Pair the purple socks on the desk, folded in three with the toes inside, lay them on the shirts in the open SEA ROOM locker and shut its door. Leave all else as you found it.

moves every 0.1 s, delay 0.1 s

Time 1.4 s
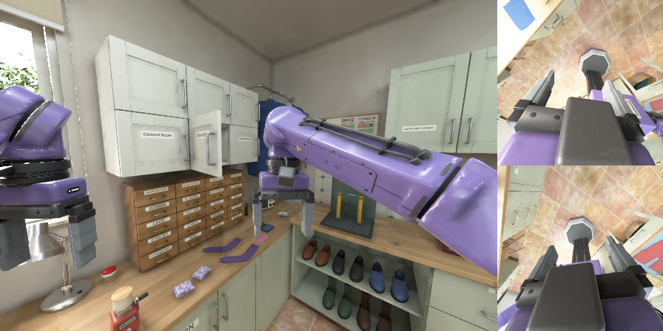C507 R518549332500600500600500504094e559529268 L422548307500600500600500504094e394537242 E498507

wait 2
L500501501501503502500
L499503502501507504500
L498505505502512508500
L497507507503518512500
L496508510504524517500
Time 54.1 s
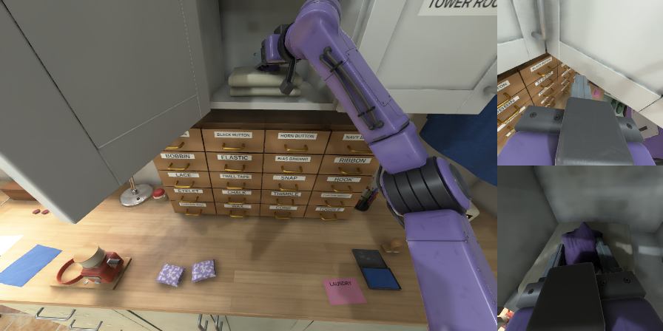C537 R512513393468531590594500534066e574551298 L452529316590521539540500408000e367569238 E498537

hold
hold
hold
hold
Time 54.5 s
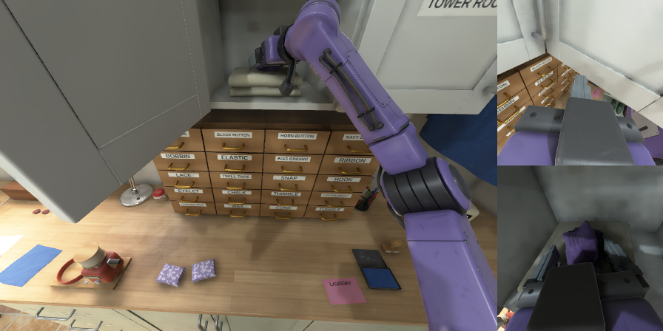C537 R512513392468531590594500534088e575551298 L452529316590521539540500408000e367569239 E498537

R501480498506500502500
R502463495511500504468
R502459496512500504500e498492497
R501470498509500503460
R499483501506500502468
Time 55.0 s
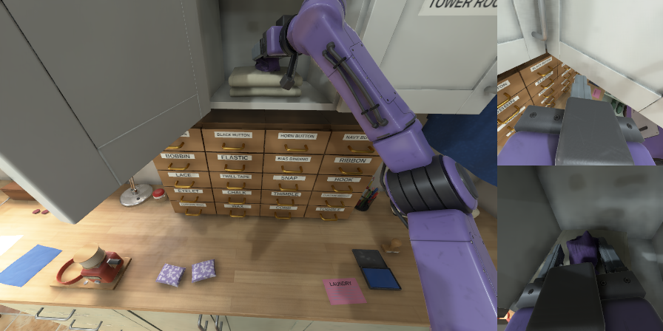C537 R512506392468523592594500533056e575549297 L452529316590521539540500408000e367569238 E498537

R499492504
R498503506501500501500
R498514506499500500500
R498523507497500499500
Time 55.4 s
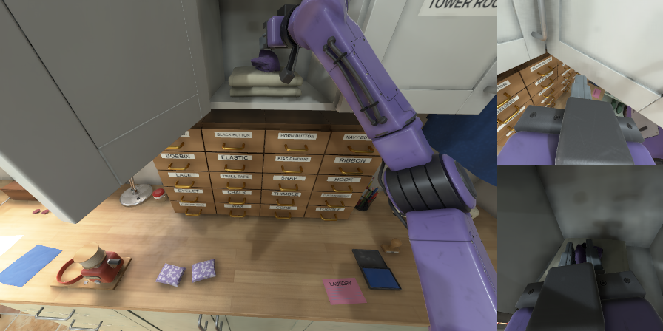C537 R512502392467518593594500533024e574548297 L452529316590521539540500408000e367569238 E498537

R498525507496500498519
R499520506
hold
R499505501499500500500
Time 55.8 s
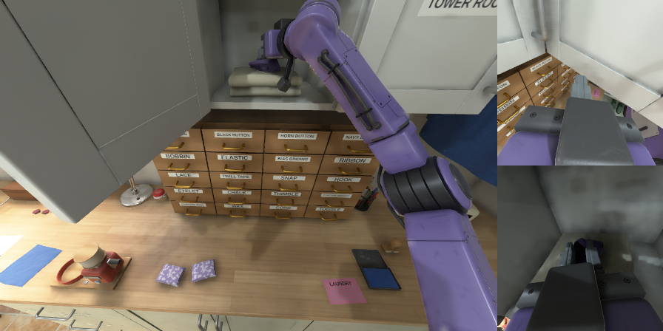C537 R511508394467522592594500534024e575551298 L452529316590521539540500408000e367569239 E498537

hold
R500500499
R500500500500500500519
hold
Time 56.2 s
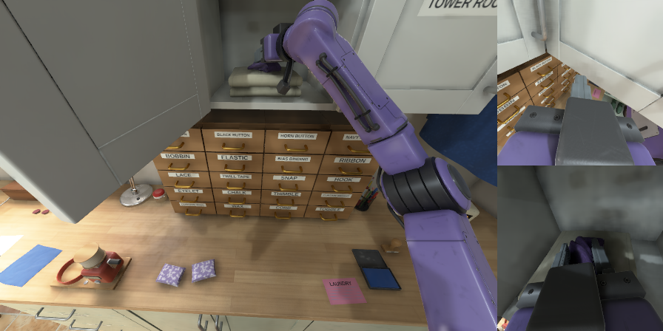C537 R511510395467522592594500534043e575551298 L452529316590521539540500408000e367569239 E498537

R501498498
R506486485e504496498
R512474468499500500500e511491494
R518474450498499499500e524493491
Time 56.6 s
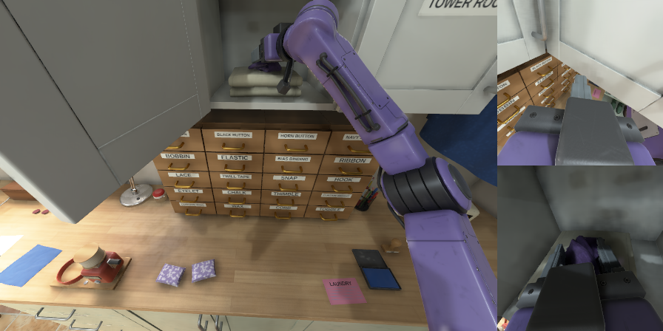C537 R511509394467523592594500533062e575551298 L452529316590521539540500408000e367569238 E498537

R522484437496499499500e536496488
R525495430495499498500
R526502429495499498500e550495477
R526505429495498498500e549494473
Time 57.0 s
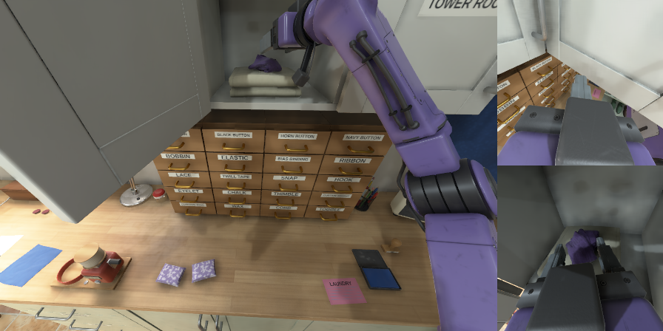C537 R517503377467525591594500534062e584549295 L452529316590521539540500408000e367569239 E498537

R525506429494498498500e545494471
R525506428494498498500e540496471
R524505431494499498500e535496472
R518505449495499498500
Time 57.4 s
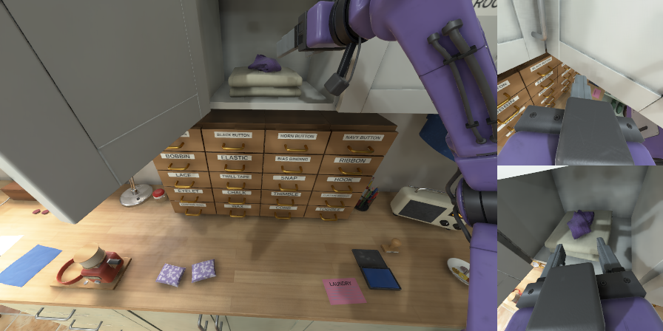C537 R525504355466530589593500536062e599548287 L452529316590521539540500408000e367569239 E498537

R510503470
R504502488
hold
L499501501
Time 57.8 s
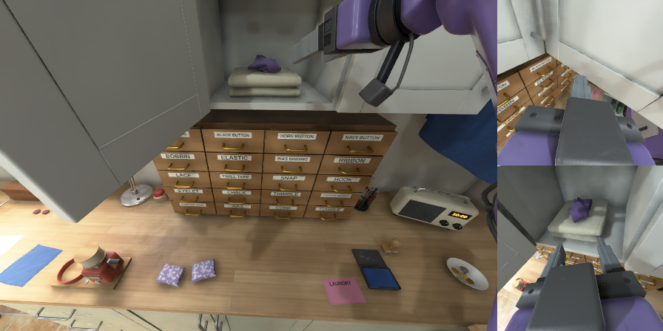C537 R530505343466534588593500537062e605547282 L452529316590521539540500408000e367569239 E498537

hold
hold
hold
hold
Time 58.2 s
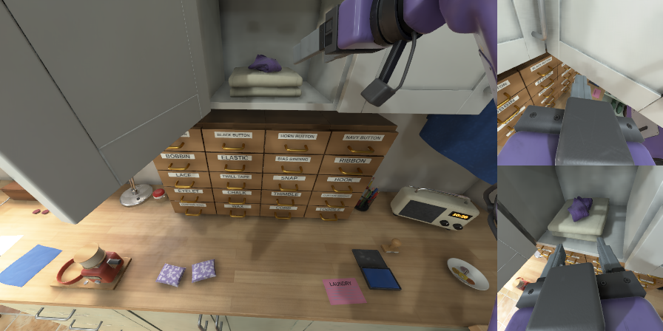C537 R530505342466534587593500537062e605547281 L452529316590521539540500408000e367569238 E498537

R501500500
hold
R501499499
hold
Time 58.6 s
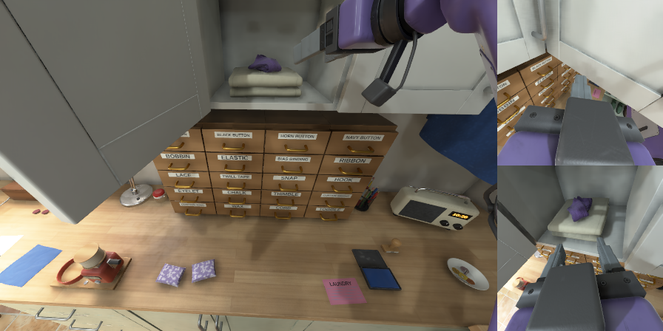C537 R530505342466534587593500537062e605547281 L452529316590521539540500408000e367569238 E498537

hold
hold
hold
R513515491497502499504 L511500498
R526530481495504498508 L523500494
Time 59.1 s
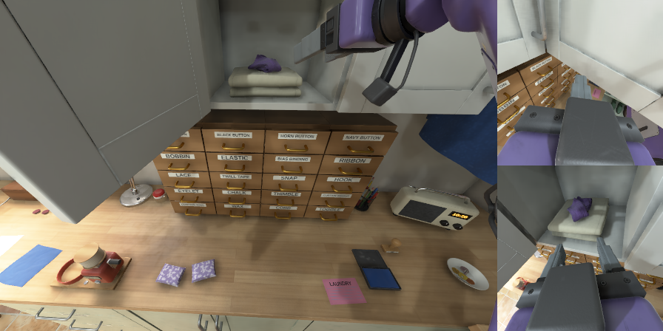C537 R530505342466534587593500537062e605547281 L452529316590521539540500408000e367569238 E498537

R538543473492506498500e536520474 L537500490500497500500
R544548469491506498504e538523469 L546499486500493500500
R545550468490506498500e536524466 L553499484500488500500
R544551468490506497504e535525462 L557499484500484500500
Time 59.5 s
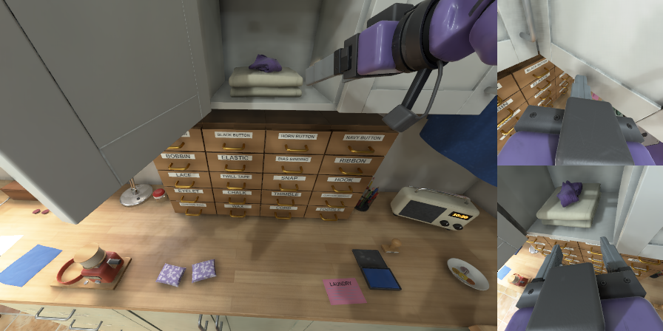C537 R539515336470540587595500532074e614552275 L461529314589521541542500409000e368567240 E498537

R543551468490506497500 L561500487500482500500
R544550467490507497503 L564499491501481500500e518461527
R545550467489507497500 L565499498501481499500e526451531
R545550467489507497504 L566499505501481499500e536443535
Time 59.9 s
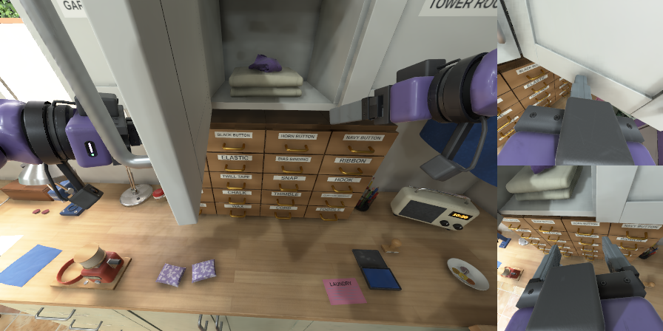C537 R552531326477549584597501526081e625560262 L478529310580522556557500418000e371559245 E498537

R544550468489506497500 L564499513501481499500e546438536
R541548470490506497500 L562499520501481500500e555438535
R530535477 L559499527501481500500e562442533
R517521486495503499500 L556499533501481499500e568448530
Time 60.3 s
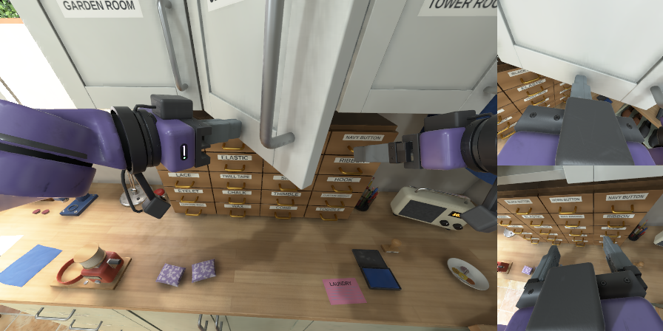C537 R566546316485558580598500519085e632569246 L497529313567521571572500431000e382542256 E498537

R507508495 L551499541501480499500e571456527
L544500548501480499500
L537500552500481500500
L531500553500482500500
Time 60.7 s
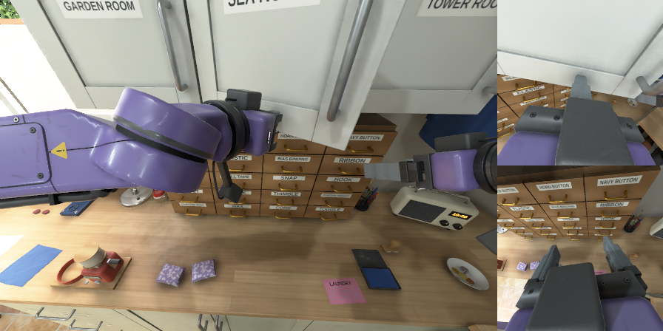C537 R570551313487561578599500516085e633572240 L514529324552521583585500447000e403527265 E498537

L525499551500483500500
L519500548501485500500e550495515
L513500541501487500500e540499514
L507500534500490500500
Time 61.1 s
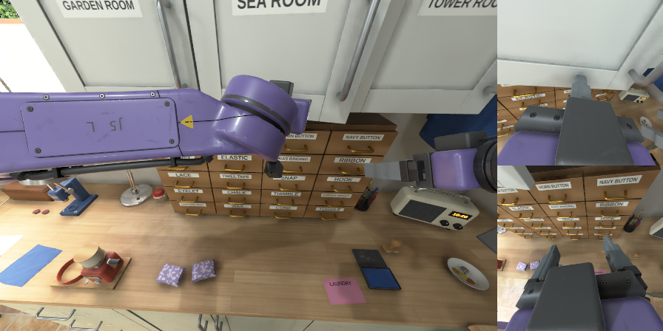C537 R570551313487562578599500516085e633572240 L523529340536521591593500463000e421522270 E498537

L504500528500492500500
L503500524500493500500
L502500516
hold
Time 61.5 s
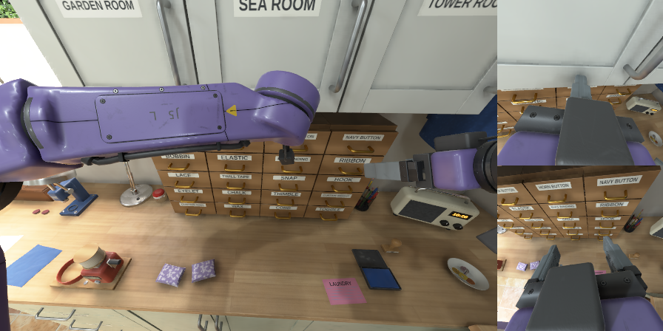C537 R570551313487562578599500516085e633572240 L525529349527521594596500472000e430522273 E498537

hold
hold
hold
hold
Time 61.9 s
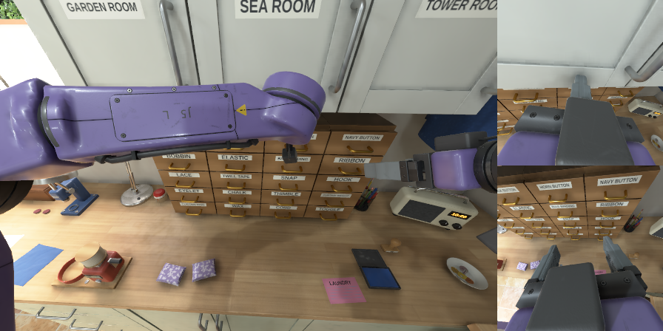C537 R570551313487561578599500516085e634572241 L525529351525521595597500475000e432522274 E498537

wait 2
R501502505
R502503507
R502504508
R502504508
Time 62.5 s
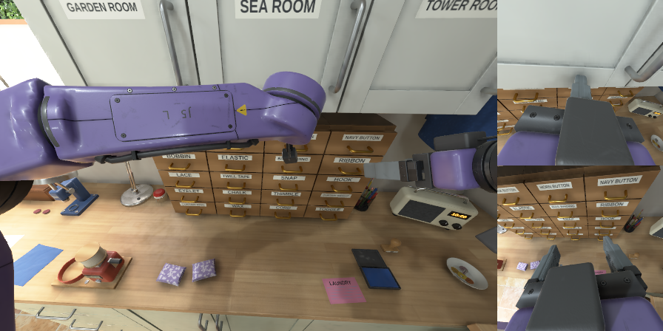C537 R570551314487561578599500516085e634572241 L525529351525521595597500475000e432522274 E498537

hold
hold
hold
L490509494497502501527
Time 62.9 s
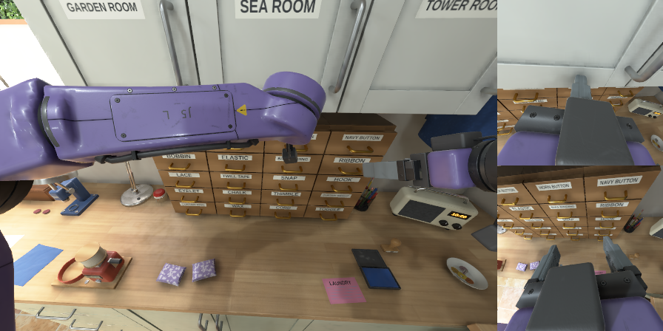C537 R570552314487561578599500516085e634572241 L525529351525521595597500475000e432522274 E498537

L478518477494504502540e466500492
L465529461491505503540e450501486
L458532448490506502540
L457531442490507503500
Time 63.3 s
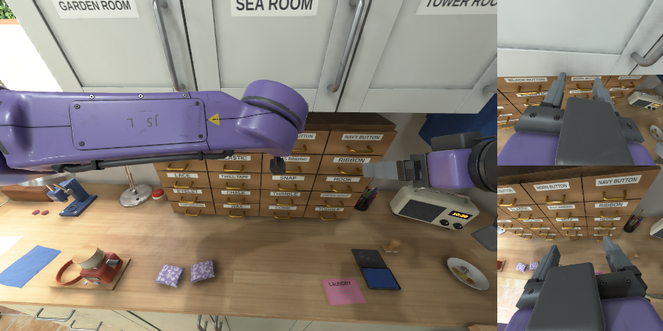C537 R570552314487562577599500517085e633572239 L519535343528527592596501471067e424522270 E498537

L462530443490506503500
L475523458492505503500
hold
hold
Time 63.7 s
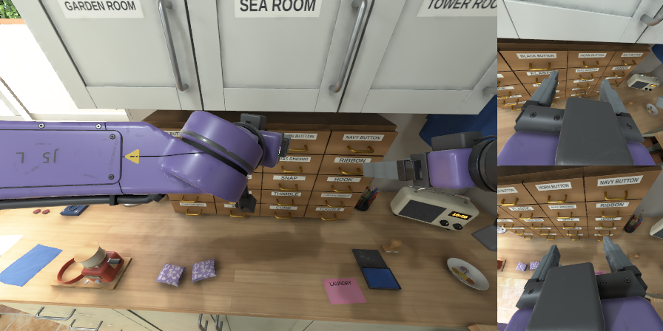C537 R570552314487562578599500517085e633572240 L509543328533536588594500465081e409523265 E498537

hold
hold
hold
L500500499
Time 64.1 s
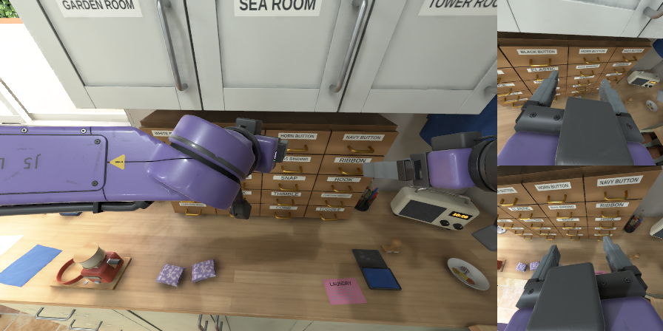C537 R570552314487562578599500516085e633572240 L508544326533537587593500464081e407523263 E498537

hold
hold
hold
hold
hold
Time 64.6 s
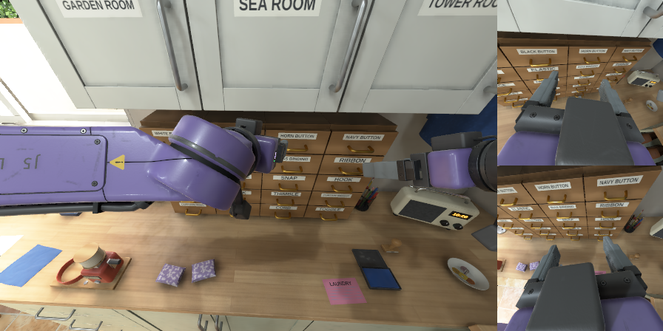C537 R570552314487562578599500516085e633572240 L508544326533537587594500465081e407523263 E498537

hold
hold
hold
hold
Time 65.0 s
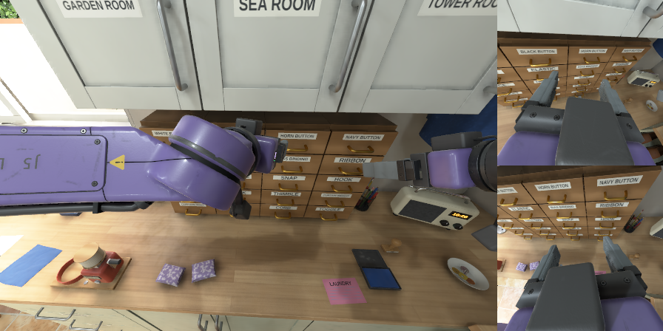C537 R570552314487562578599500516085e633572240 L508544326533537587594500465081e407523263 E498537

hold
hold
hold
hold
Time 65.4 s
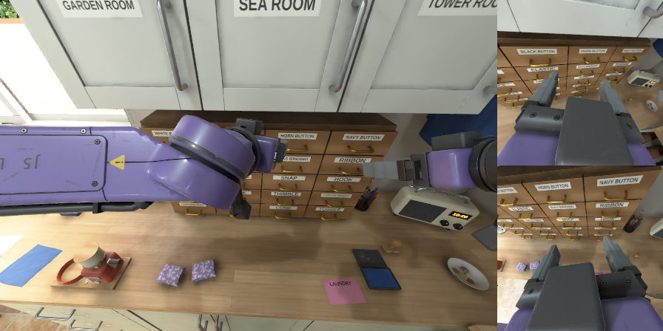C537 R570552314487562578599500516085e633572240 L508544326533537587594500465081e407523263 E498537

done
